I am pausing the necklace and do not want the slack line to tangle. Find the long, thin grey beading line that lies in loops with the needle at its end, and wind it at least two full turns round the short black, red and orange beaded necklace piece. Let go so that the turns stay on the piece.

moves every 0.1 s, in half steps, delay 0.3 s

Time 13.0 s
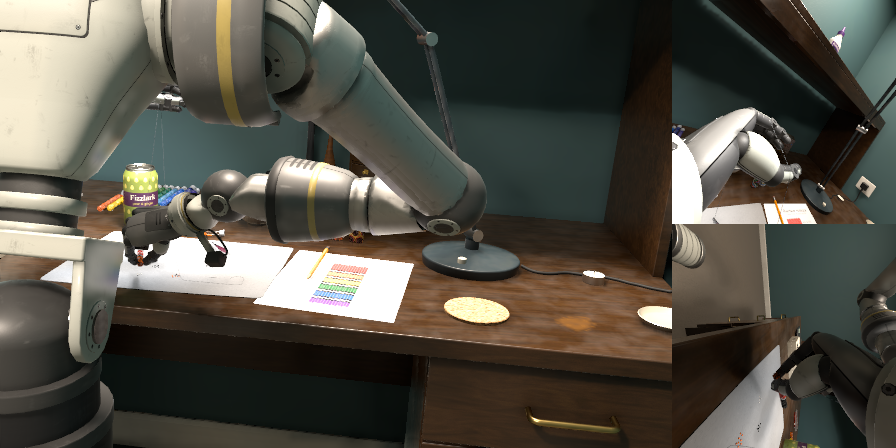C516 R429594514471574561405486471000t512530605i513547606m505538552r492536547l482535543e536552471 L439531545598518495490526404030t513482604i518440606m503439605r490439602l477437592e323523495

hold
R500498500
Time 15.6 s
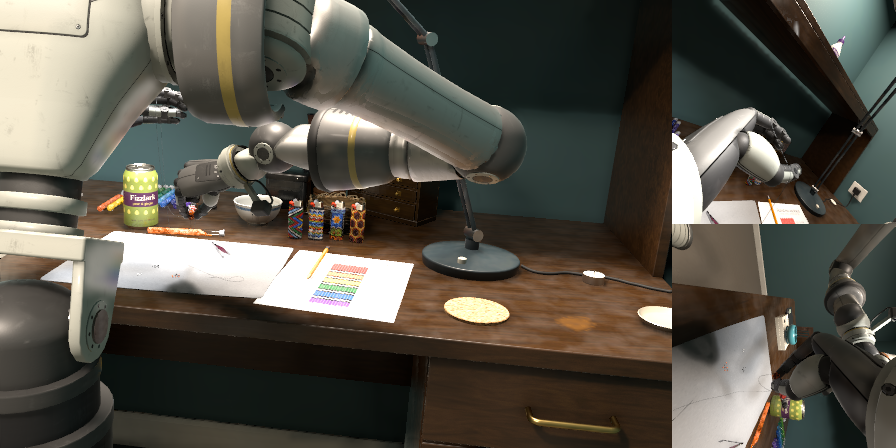C516 R447575526477575562403487481000t512530605i513547606m505538552r492536547l482535543e548534472 L438538543599509494492527404030t513482604i518440606m503439605r490439602l477437592e324536488

R419502460 L496508501499500496500
R408518499 L496508501501500496500
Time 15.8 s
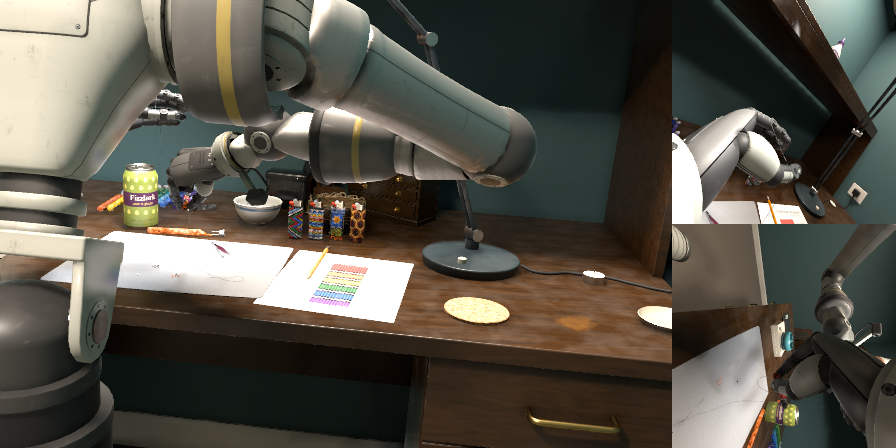C516 R445570517477575562403487481000t512530605i513547606m505538552r492536547l482535543e550534468 L438539543600507494492527404030t513482604i518440606m503439605r490439602l477437592e324539487

R420534539 L496510503501500496500
R445546563 L498510502499500494500
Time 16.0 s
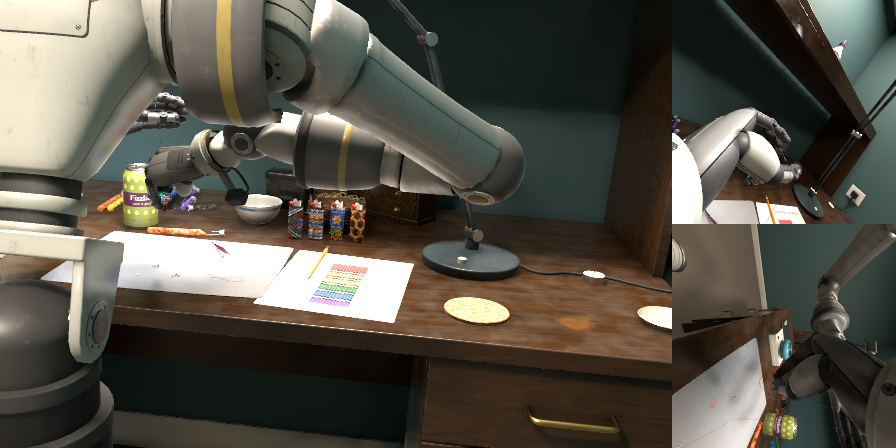C516 R438569510477575562403487481000t512530605i513547606m505538552r492536547l482535543e547540468 L437540543600505494493527404030t513482604i518440606m503439605r490439602l477437592e325541486

R474560570 L500508500
R497572562 L498510498499500496500
